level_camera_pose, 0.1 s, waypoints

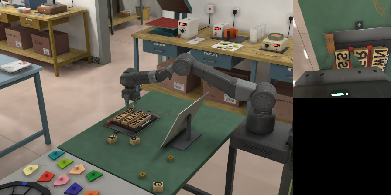R -115 984 1885, 0 100 0, 80 0 -59, 49. Base. Camera 1024, -1 43 90, 100 2 0
R471746721500600500580500441049 B500500500

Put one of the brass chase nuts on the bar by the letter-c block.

R471744721500600500580500441049
